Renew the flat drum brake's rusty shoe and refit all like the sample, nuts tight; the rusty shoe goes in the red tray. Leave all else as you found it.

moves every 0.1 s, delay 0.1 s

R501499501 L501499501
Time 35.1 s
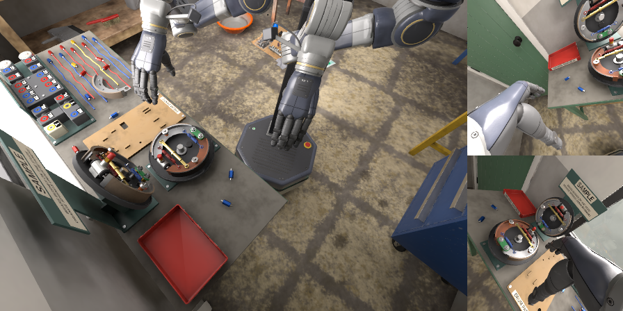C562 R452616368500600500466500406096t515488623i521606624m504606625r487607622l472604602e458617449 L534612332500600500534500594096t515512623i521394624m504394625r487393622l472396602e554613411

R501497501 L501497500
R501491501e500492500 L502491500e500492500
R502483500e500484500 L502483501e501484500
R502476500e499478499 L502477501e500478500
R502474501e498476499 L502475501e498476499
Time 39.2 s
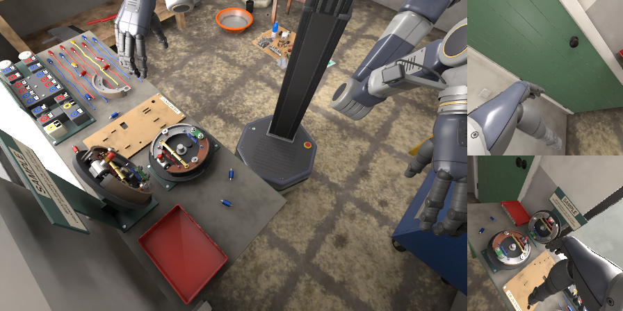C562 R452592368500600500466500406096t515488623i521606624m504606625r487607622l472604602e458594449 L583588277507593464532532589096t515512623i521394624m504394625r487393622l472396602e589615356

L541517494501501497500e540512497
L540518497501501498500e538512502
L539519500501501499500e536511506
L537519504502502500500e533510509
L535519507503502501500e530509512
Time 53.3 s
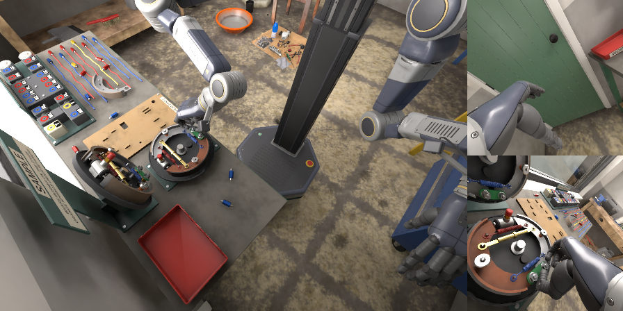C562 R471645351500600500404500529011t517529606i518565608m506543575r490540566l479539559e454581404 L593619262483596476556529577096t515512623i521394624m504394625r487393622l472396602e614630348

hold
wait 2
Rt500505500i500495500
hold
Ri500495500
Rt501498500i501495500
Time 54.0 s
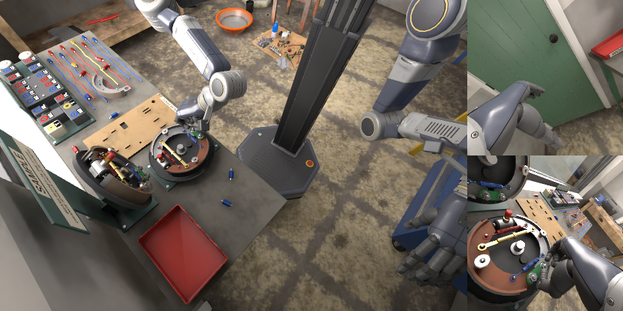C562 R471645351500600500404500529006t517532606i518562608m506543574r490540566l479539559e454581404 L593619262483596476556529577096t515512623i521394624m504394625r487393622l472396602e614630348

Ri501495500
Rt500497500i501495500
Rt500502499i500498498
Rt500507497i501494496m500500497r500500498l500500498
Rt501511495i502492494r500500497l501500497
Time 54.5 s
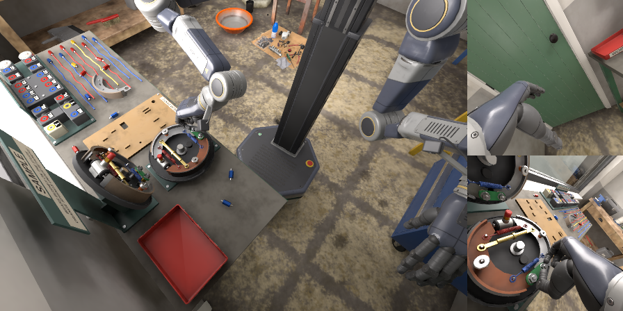C562 R471645351500600500404500529005t518530606i519557608m506543574r490540566l479539559e453581404 L593619262483596476556529577096t515512623i521394624m504394625r487393622l472396602e614630348

Rt500506498i501495497m500500497
R500500501500492500500m500500497r500500497l501501497
R500500500500479500500t500504497i500494496m500500497r500500497
R499500500500469500500m500500497l500500498e490479516
R499500500499466500500t500504497i502493496m500500497r500500497l500500498
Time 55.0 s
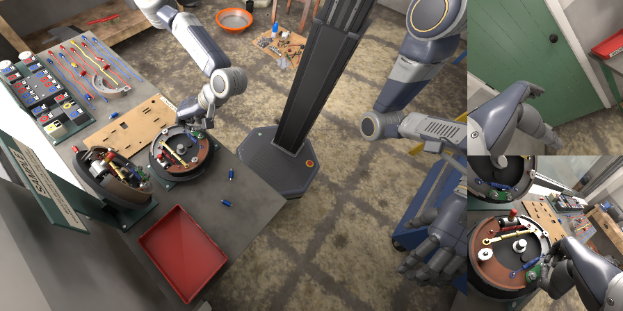C562 R471645351500600501401500515003t518533606i518558608m506544570r490540562l479540555e452579406 L593619262483596476556529577096t515512623i521394624m504394625r487393622l472396602e614630348

R499500501499466500500t499503498i501494497m500500497l500500498
R499500501500466500500t498504497i501493496m500500497r500501497l500501498e491475527
R499499501500466500500i501493496m500500497l500501498
R499499500500466500500t499506497i502491495e495473527
R499500500500466500500t499507496m500501498r499501499
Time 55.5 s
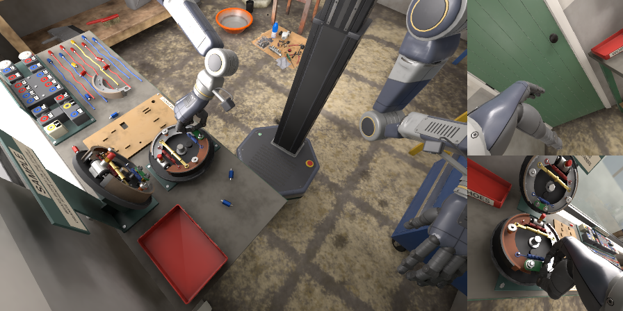C562 R471645350500600500412500452002t519534606i518558607m506544565r490541558l479541552e447566419 L593619261483596476556529577096t515512623i521394624m504394625r487393622l472396602e614630348

R499500500500466500500t499508496i502489494l500501499e499471523
R499500500499466500500t499509495m500501499r500501499
R499500500499466500500t499510495i502487493r500501499e503468510
R498500500500474500500t499511495
R498500500500488500500
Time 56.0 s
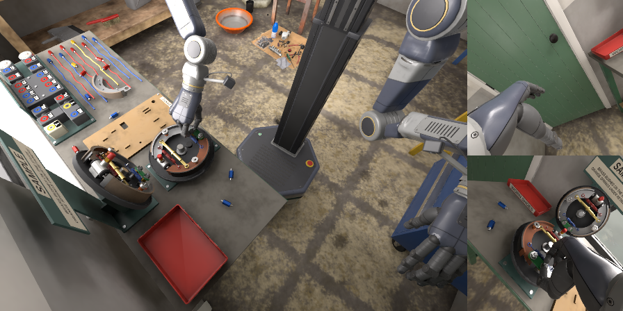C562 R471645350500600500459500409002t519534606i519557608m506545563r490542557l478542551e447550429 L593619262483596476556530577096t515512623i521394624m504394625r487393622l472396602e614630348

R499500500
R499500500500500500500
hold
hold
Rt500506497i500493496
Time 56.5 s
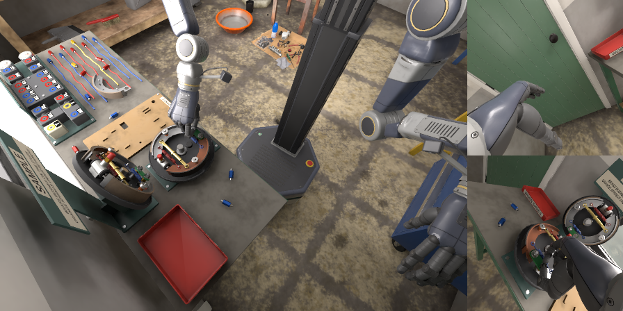C562 R471645350500600500469500405002t519534606i521557608m506545563r490542556l478542551e448546429 L593619262483596476556529577096t515512623i521394624m504394625r487393622l472396602e614630348

Rt500500499i500499500
Rt500498500i500502500
Rt500497501i500503500
Rt500495502i500505500
Rt499494500i499507500m500499503r500499502l500499501
Ri498506500m500500506r500497503l500500503
Rt499500499m500500506r500499506l500499503
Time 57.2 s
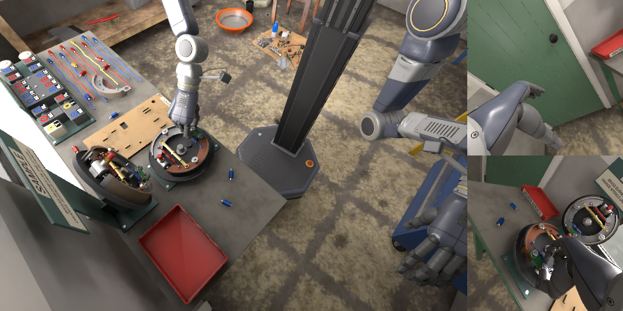C562 R470645350500600500469500405010t519528607i520562608m506545563r490542557l478542551e448546429 L593619262483596476556529577096t515512623i521394624m504394625r487393622l472396602e614630348

Ri498501500m500500506l501498506
R501499501m500499505r500500503
R501497501500504500500m500499504r500500502l500500503
R501492501500512500500m500500503r500500502l500500502
R502490500500517500500r500500502
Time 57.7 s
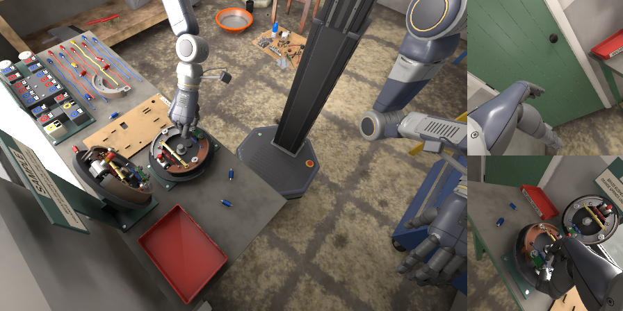C562 R471644350500600500467500406011t518528606i518565608m506543573r490540563l479540558e447546429 L593619262483596476556529577096t515512623i521394624m504394625r487393622l472396602e614630348

R505492498500519500500r500500502
R507495496500519500500r500500502
R508497494500519500500e498515479
R509498494500519500500
R509499494500518500500
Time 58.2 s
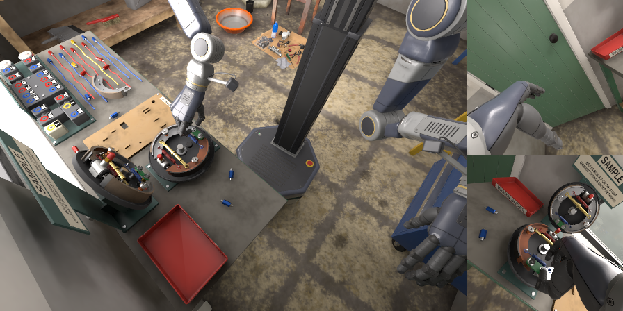C562 R473641348500600500437500423011t518528606i518565608m506544574r490540566l478540559e447553424 L593619262483596476556529577096t515512623i521394624m504394625r487393622l472396602e614630348

R508501494500518501500
R507504495500519501500e504520472
R506505496500519500500l500500501e505517474
R503506499500519500500e505517480
R501507500500518500500e506516482
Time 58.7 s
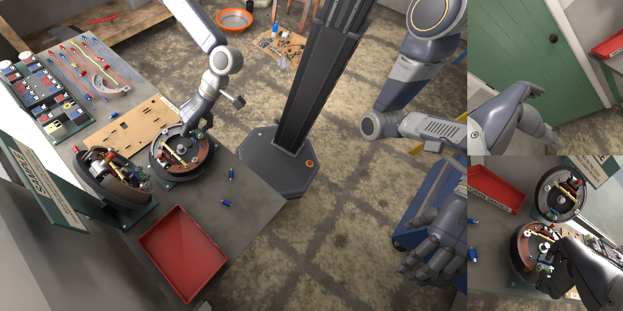C562 R477642345500600500414500450011t518528606i518565608m506544574r490540566l478539559e448563410 L593619262483596476556530577096t515512623i521394624m504394625r487393622l472396602e614630348

R501507501501518500500
R501504501501514500500
R500501501500507500500
hold
hold
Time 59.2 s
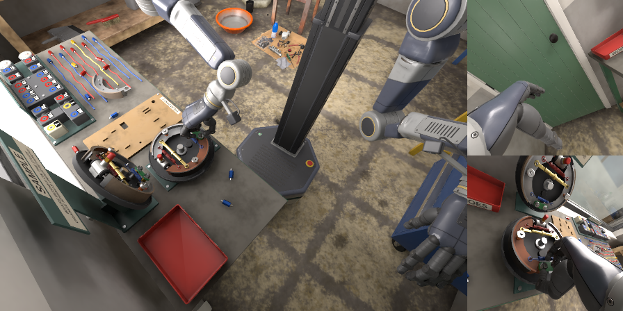C562 R477645345500600500403500475011t518528606i518565608m506544574r490540566l478540560e451570404 L593619261483596476556529577096t515512623i521394624m504394625r487393622l472396602e614630348

hold
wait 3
Rt500505500i501494500
hold
R500500500i500494500
Rt499501500i500494500
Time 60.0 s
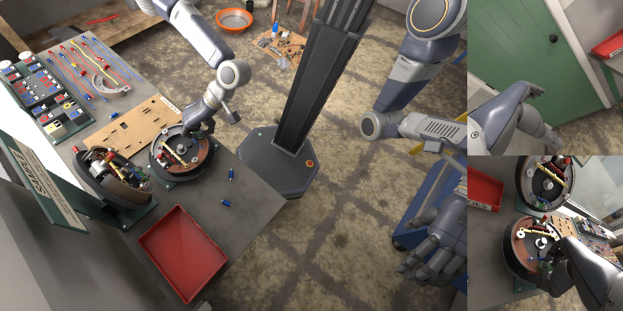C562 R477645345500600500403500475005t518532607i518560608m506544574r490540566l478540560e451570404 L593619262483596476556529577096t515512623i521394624m504394625r487393622l472396602e614630348

Rt500497500i501494500
Rt500497500i501494500
Rt500502499i500498498
Rt501508497i501494495m500500498r500500498l501500498
Rt501513495i502491493m500500497r500500497
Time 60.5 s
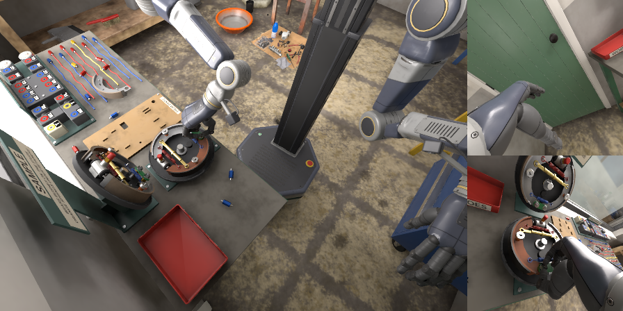C562 R477645344500600500403500475004t517531606i519555608m506544574r490540566l478540560e451570404 L593619262483596476556529577096t515512623i521394624m504394625r487393622l472396602e614630348

Rt501512494i502488492l501500497
R500500501500494500500t501512494i502486492m500500497r500500497
R500500500500482500500m500500497r500500497l501500498
R500500500500473500500i499487492m500500497r500500497l500500498e493482519
R500500500500471500500m500500497r500500497l500500498
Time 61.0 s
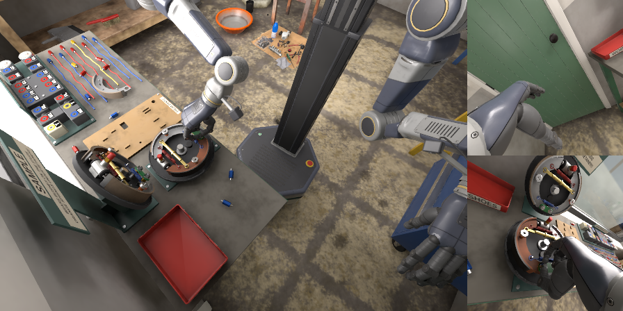C562 R477645344500600500409500458002t517533607i521556609m506544569r490540562l479540556e450568407 L593619262483596476556530577096t515512623i521394624m504394625r487393622l472396602e614630348

R500500500500471500500e495478520
R499500501500471500500t502512493m500500497r500501497l500501498
R499500501499471500500e498477520
R500501500499471500500m500500497r500501498l500501498
R500501500500471500500
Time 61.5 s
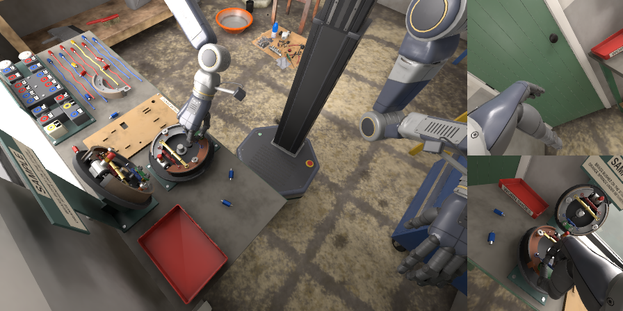C562 R477645344500600500445500417002t518533607i519556609m506544565r490541558l479541553e447556418 L593619262483596476556529577096t515512623i521394624m504394625r487393622l472396602e614630348

R500501500500471500500m500501498r499501498l500501498e502475506
R500500500500478500500
R499500501500489500500
Rr500502499
hold
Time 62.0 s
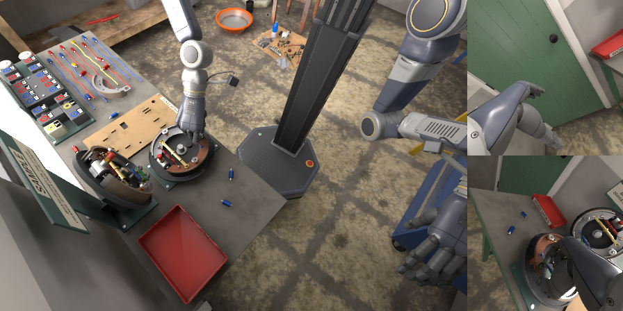C562 R477645344500600500479500402003t519533607i519556609m506545563r490542556l478542551e448545421 L593619261483596476556529577096t515512623i521394624m504394625r487393622l472396602e614630348

hold
Re499507504
R500501501e497518513
Re497526519
Re499530519
Re500532522
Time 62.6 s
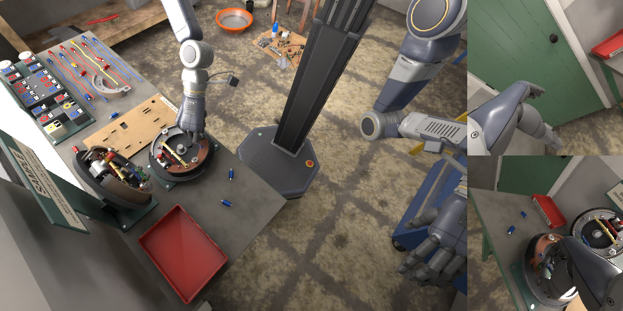C562 R477645344500600500479500402003t519533607i519556609m506545563r490543555l478542551e447551426 L593619262483596476556530577096t515512623i521394624m504394625r487393622l472396602e614630348

Re502533521
Rt500512493i502488492e505536519
Rt500506497i501494497e505528514
R500500501t500499500i499500500
Rt500498500i498502500
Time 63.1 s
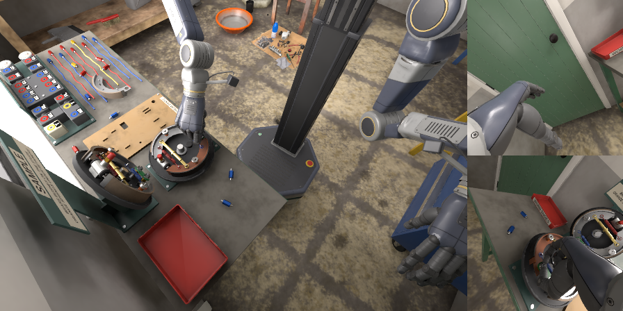C562 R477645344500600500479500402002t518533607i521556609m506545563r490543555l478542551e448567436 L593619262483596476556530577096t515512623i521394624m504394625r487393622l472396602e614630348

Rt500496501i499503500
Rt500495502i499504500
Rt500495500i499507499m500499503r500498502l500499502
Rt499499499m500499507r500499504l500499503
Rt499502498m500498507r500498507l501497504
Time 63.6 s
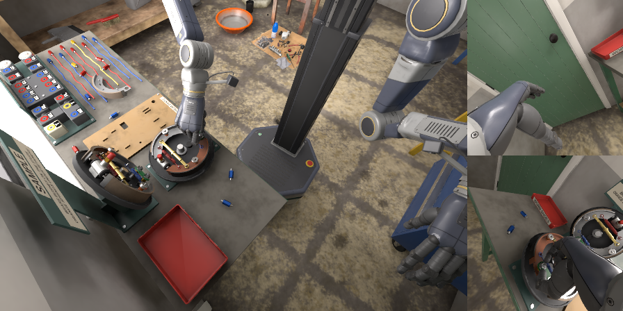C562 R477645344500600501479500402010t518528608i518561609m506545564r490543556l478541551e448568436 L593619262483596476556529577096t515512623i521394624m504394625r487393622l472396602e614630348

Ri500501499m500500506r500499506l501499505
Rm500500505r500499503
Ri500499500r500500502l500500503
Rr500500502
R501495501l500500502
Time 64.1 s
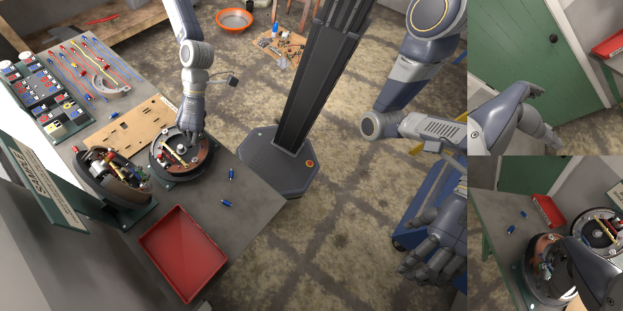C562 R477645344500600500479500402009t517530606i518565607m506543573r490541563l479540557e448568436 L593619262483596476556529577096t515512623i521394624m504394625r487393622l472396602e614630348

R501488501r500500502
R500485500
R501486500
R501490501
hold
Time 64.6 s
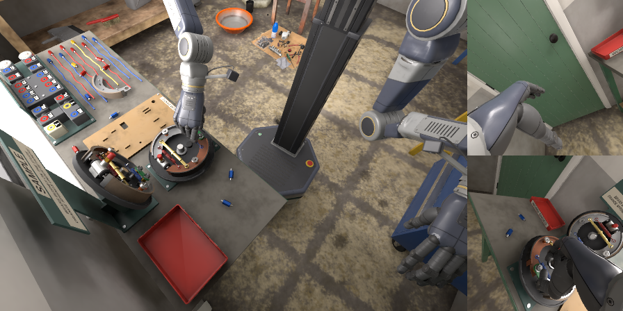C562 R477640344500600500479500402009t517530606i518564608m506543574r490541566l478540559e448564436 L593619262483596476556529577096t515512623i521394624m504394625r487393622l472396602e614630348

hold
hold
Rt500499502i499502503
Rt501492511i498511512
Rt500478518i497526517
Rt498465515i498535512
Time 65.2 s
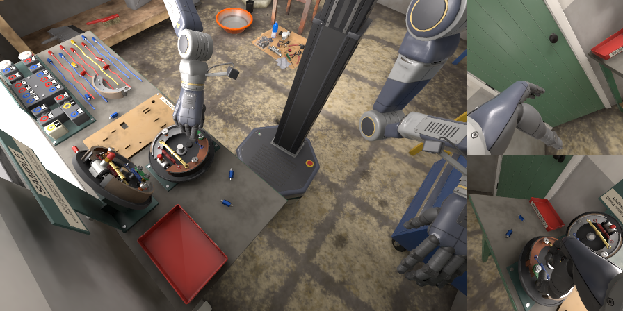C562 R477639344500600500479500402017t518525613i516571617m506543574r490541566l478540559e448563437 L593619262483596476556529577096t515512623i521394624m504394625r487393622l472396602e614630348

Rt499466506i500528503
Rt498479499i501515498
Rt499491498
hold
Rt499499500i500501500
Rt500504501i500497501
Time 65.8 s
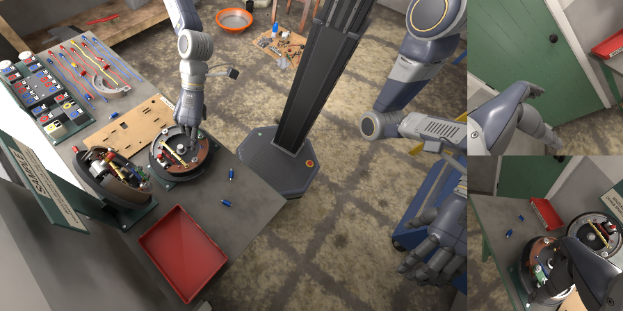C562 R477639344500600500479500402071t515488623i515605623m506543574r490541566l478540559e448563437 L593619262483596476556529577096t515512623i521394624m504394625r487393622l472396602e614630348

R501497500500501500500t500516502i500483502
R502494499499503500500t500516501i500482501
R503494499499505500500t500513500i500486500
R502497500500506500500t500510500i500488500
R502498500500506501500t500514500i500487500
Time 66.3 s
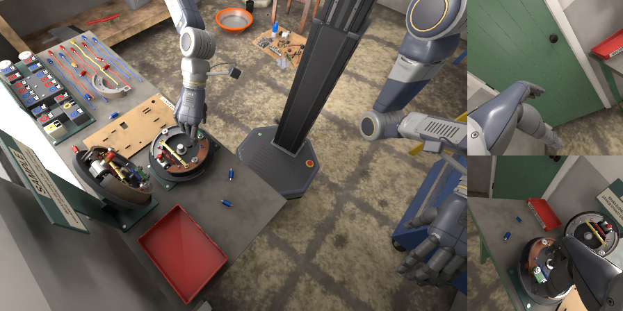C562 R477637343500600500472500404043t515506624i515585625m506543574r490541566l478540559e448565436 L593619262483596476556529577096t515512623i521394624m504394625r487393622l472396602e614630348

R502499500499507501500t500514500i500487500
R501499500499507500500t500511500i500488500
R501499501500507500500t500509500i500489500
R501499500500507501500t500508500i500490500
R502500500499506501500t500510500i500495500
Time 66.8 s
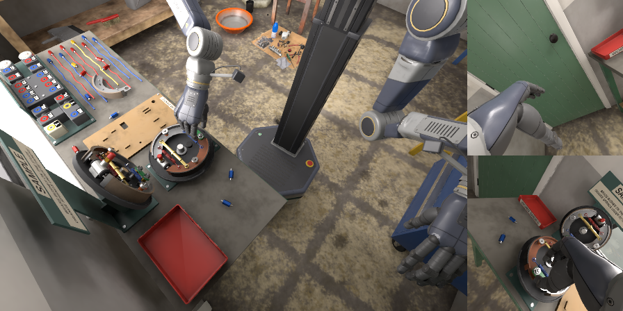C562 R478636343499600499461499408019t515522625i515568625m507543574r490541566l478540559e448569435 L593619262483596476556529577096t515512623i521394624m504394625r487393622l472396602e614630348

R502500500499506500500t500504500i500497500e501505493
R502499500500507500500t500505500
R502499500500507500500t500503499i500495499
R503500500500507500500t500501500i500499500
R502500500500506501500t500501500
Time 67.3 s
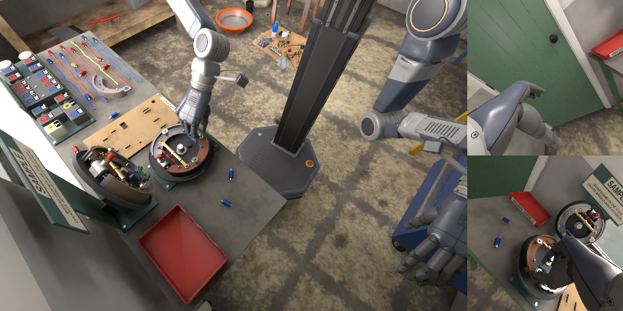C562 R479636343499600498450498414007t515530624i515562625m507543574r490541566l478540559e449573432 L593619262483596476556529577096t515512623i521394624m504394625r487393622l472396602e614630348

R501500500499506501500
R501500500499507500500
R502500500500507500500
R502500500500507501500
R501500500499507501500
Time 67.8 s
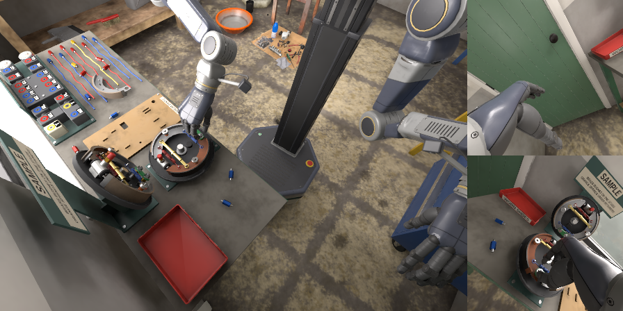C562 R479637342498600498439497421007t515531625i516562625m507543574r490541566l478540559e449577428 L593619262483596476556529577096t515512623i521394624m504394625r487393622l472396602e614630348

R501500501499506500500
R502500501500506500500
R502503500500505500500
R502508499
R502510500500501500500e501502495
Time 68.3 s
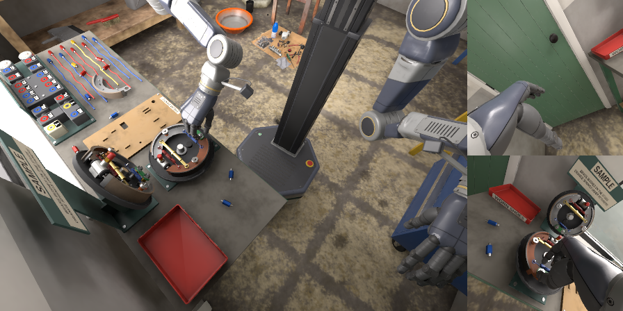C562 R480638342498600497431496428007t515531625i516562625m507543574r490541566l478540559e450581425 L593619262483596476556529577096t515512623i521394624m504394625r487393622l472396602e614630348

R502508500e501502496
R501505501
hold
R500500501
hold
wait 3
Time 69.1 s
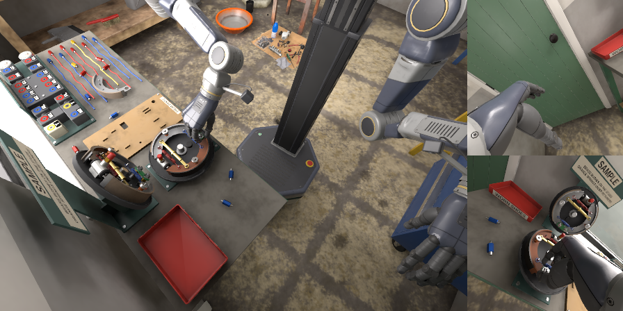C562 R480641342498600497431496428007t515531625i516562625m507543574r490541566l478540559e451582424 L593619262483596476556529577096t515512623i521394624m504394625r487393622l472396602e614630348

R493499499
R486498499
R485499504
R487499510t498502499
R492500514t495506498
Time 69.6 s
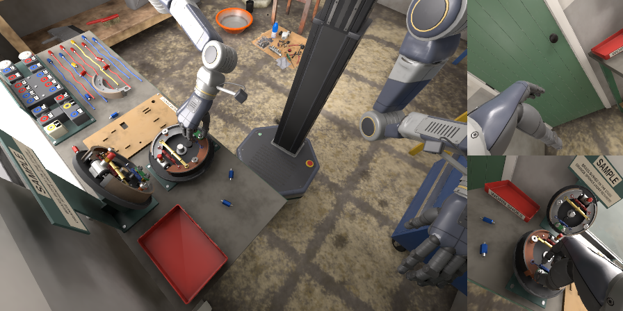C562 R476641342498600497431497428013t520525626i516562625m507543574r490541566l478540559e451581427 L593619262483596476556530577096t515512623i521394624m504394625r487393622l472396602e614630348

R498500515t494508498e500496512
R507500512t496508498e501499504
R513500506t500502500e501503496
R515499498t501499501
R514499492
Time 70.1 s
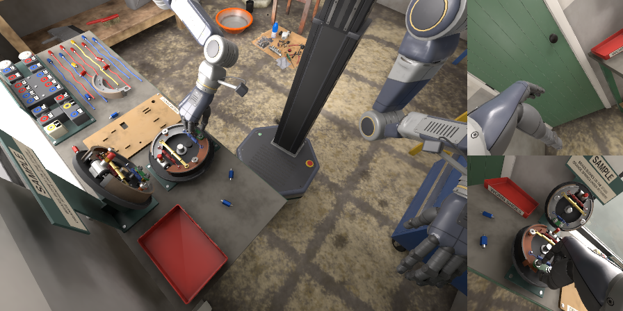C562 R478641347497600497431496428006t514533624i515563625m507543574r490541566l478540559e451580432 L593619262483596476556529577096t515512623i521394624m504394625r487393622l472396602e614630348

R509500487500500500500
R502500486i501495499
R493499490
R487499496i500499500
R486500504e498493511
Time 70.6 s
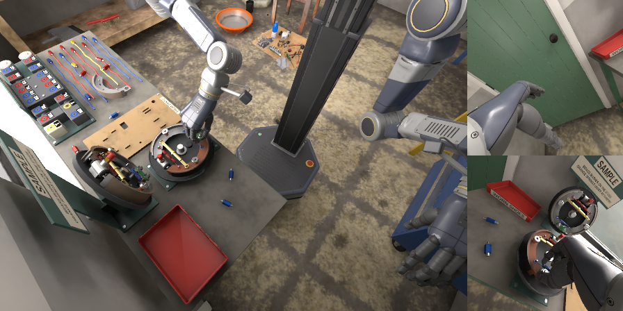C562 R478641341497600497431496428008t515530625i516562625m507544574r490541566l478540559e451583425 L593619261483596476556529577096t515512623i521394624m504394625r487393622l472396602e614630348

R487500510t499502499i500501500e498492515
R491500515
R497500516t494507498
R506500512t496507498
R513500506t499502500
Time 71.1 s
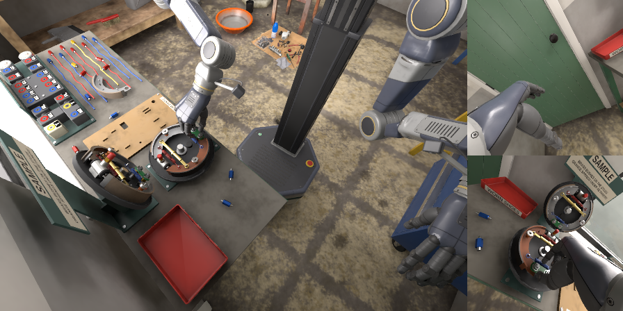C562 R475641346497600497430496428007t515531624i516563625m507544574r490541566l478540559e451580432 L593619262483596476556529577096t515512623i521394624m504394625r487393622l472396602e614630348

R515499498t501499500
R513499491
R508499487
R502500486i500495499e499500485
R493500490e498496493
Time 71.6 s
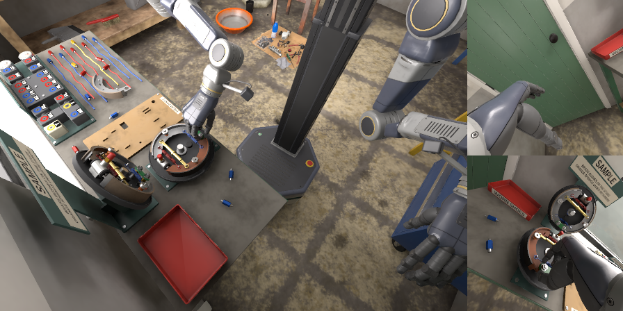C562 R480641342497600497431496428008t515531624i515563625m507544574r490541566l478540559e451583425 L593619262483596476556529577096t515512623i521394624m504394625r487393622l472396602e614630348

R488499496i500499500
R486499504
R487499510
R491500515t495504500
R497500516t493507499
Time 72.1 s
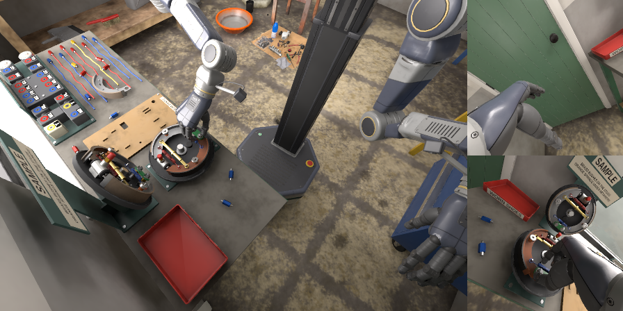C562 R475641343498600497431496428013t520525625i516563625m507544574r490541566l478540559e451581428 L593619262483596476556530578096t515512623i521394624m504394625r487393622l472396602e614630348

R506500512t495508499
R513500506t499502500
R515500498t501499500e500504488
R513499492e500503482
R508499487e500502482
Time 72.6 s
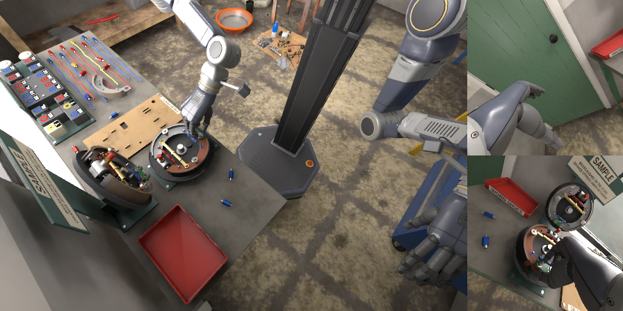C562 R479641346497600497430496428008t514532624i515566626m507544574r490541566l478540559e451582430 L593619262483596476556529577096t515512623i521394624m504394625r487393622l472396602e614630348

R502500486
R494499490i500497499
R488499496i500499500
R486499504
R487500510i500501500
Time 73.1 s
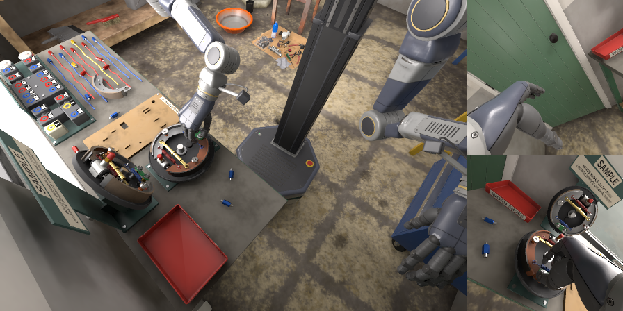C562 R477641341498600497431496428010t518528625i515562625m507544574r490541566l478540559e451582425 L593619261483596476556530577096t515512623i521394624m504394625r487393622l472396602e614630348

R491500515
R496500516t494507499
R506500512t496507498e500499506
R513500506t499502499e500501496
R515499498t501499500
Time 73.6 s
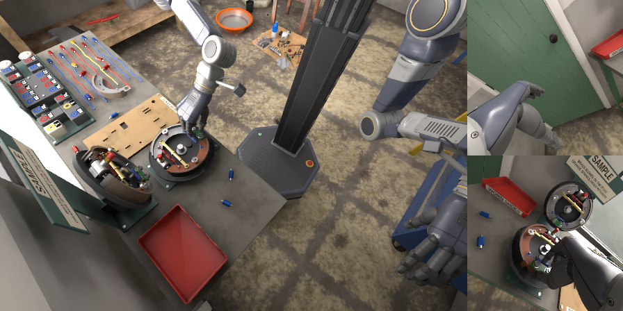C562 R476641347497600497431496428006t514532624i516563625m507544574r490541566l478540559e451581433 L593619262483596476556529577096t515512623i521394624m504394625r487393622l472396602e614630348

R513499491
R508499487i500498500
R502500486i500495500
R493499490i500497500
R488499496i500499500
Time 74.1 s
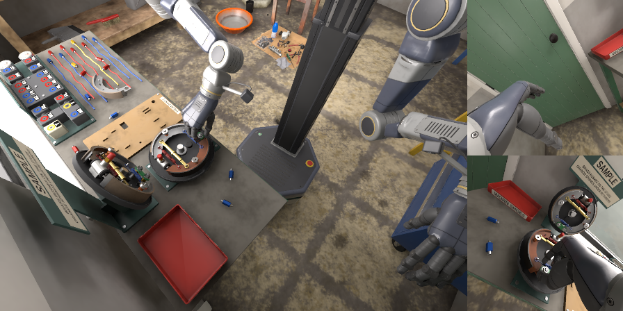C562 R480641342497600497431496428008t515531624i515563626m507544574r490541566l478540559e451584425 L593619261483596476556529577096t515512623i521394624m504394625r487393622l472396602e614630348

R486499504
R487500510e498493515
R491500515t495504500
R497500516t493507499
R506500512t495508499
